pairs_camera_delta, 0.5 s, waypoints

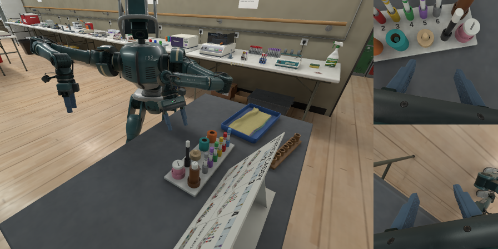R -541 -79 877, -3 92 39, -26 -38 89, 60. L -39 3 818, 25 96 13, -84 29 -46, 67. Base. Camera 1333, 1 -84 -55

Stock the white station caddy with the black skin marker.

R: position x=+0 y=+0 z=+0 | L: position x=-3 y=-27 z=+34 rotation rx=+3.6 ry=-1.6 rz=+1.2 grip=+18 | base forward=+0 left=+0 turn_left=+0.0
